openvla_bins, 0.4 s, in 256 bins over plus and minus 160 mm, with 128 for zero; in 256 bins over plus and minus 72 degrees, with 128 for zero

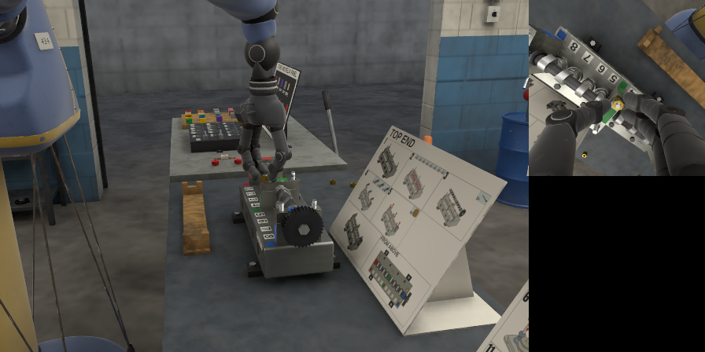R 3 -12 1092, 3 95 32, -71 -20 67, 18, tips 0 -21 177, 15 20 178, -15 20 178. Base. Camera 513, -2 -95 -31

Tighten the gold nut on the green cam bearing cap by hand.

128 128 130 126 58 104 30 128 128 128 128 128 128 128 128 128 128 128 128
